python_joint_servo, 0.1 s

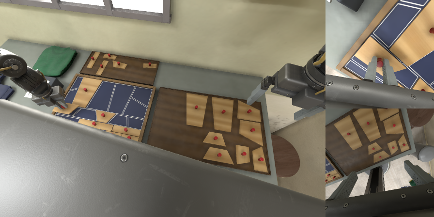R joints 132 32 -115 139 -62 22 -160, 370 -209 362, 0 0 -100, -8 -100 0, 110. L joints 81 87 -119 102 -53 -8 -42, 291 596 62, 0 -1 -100, 58 -82 0, 15. Torso joints 828. Base. Camera 110 20 703, 44 14 -89, 30 -96 0
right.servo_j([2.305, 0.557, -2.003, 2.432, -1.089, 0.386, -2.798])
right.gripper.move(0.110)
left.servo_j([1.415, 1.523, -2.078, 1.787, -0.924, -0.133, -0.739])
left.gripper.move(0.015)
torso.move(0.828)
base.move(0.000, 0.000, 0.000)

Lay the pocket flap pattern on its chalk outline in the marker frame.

right.servo_j([2.306, 0.558, -2.003, 2.434, -1.089, 0.385, -2.797])
left.servo_j([1.380, 1.503, -2.095, 1.765, -0.868, -0.139, -0.743])
left.gripper.move(0.009)
